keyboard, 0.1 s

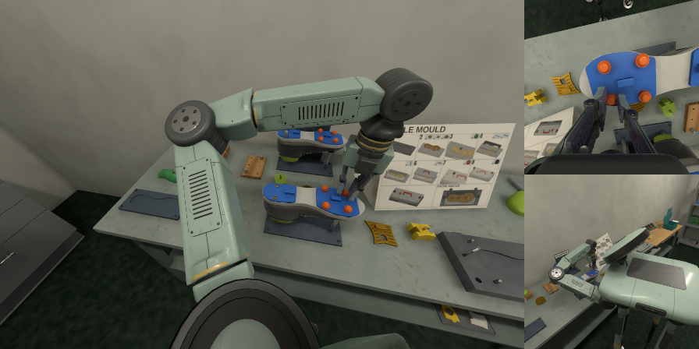R 227 359 302, 0 100 0, -93 0 38, 17. Base. Head -12 45. Camera 1349, 0 71 71, 100 0 0

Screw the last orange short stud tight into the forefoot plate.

> e12 x17
